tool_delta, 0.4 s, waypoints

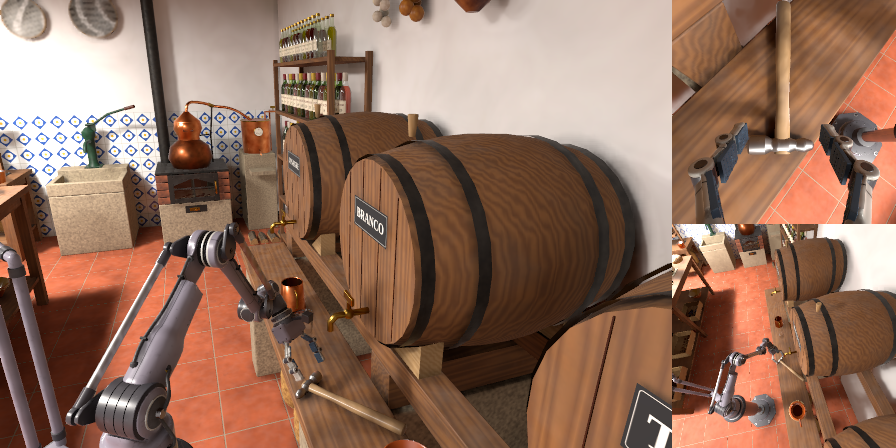R -69 750 990, 49 81 -33, -55 0 -83, 84. Camera 830, 0 32 95, 100 0 0

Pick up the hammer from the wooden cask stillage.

R495498545501500499469
